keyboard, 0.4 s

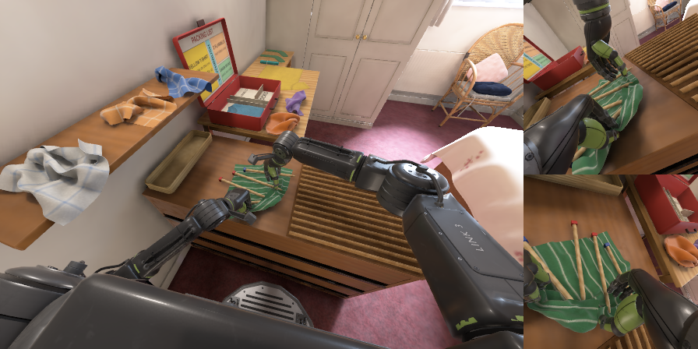R 44 550 421, 11 95 -28, -35 30 89, 43, tips 15 18 124, 21 76 125, 4 77 125, -13 76 122, -28 79 110. L -52 585 324, 21 97 9, -26 15 -95, 0, tips 14 -38 125, 21 -51 126, 4 -49 126, -12 -47 122, -28 -49 109. Base. Head 12 50. Camera 1315, 0 77 64, 100 0 0

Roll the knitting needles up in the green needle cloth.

R> a9 f6 s4 k6 q9 l4 x7 thumb 0 2 0 index 0 -2 0 middle 0 -2 0 ring 0 -3 0 little 0 -2 0
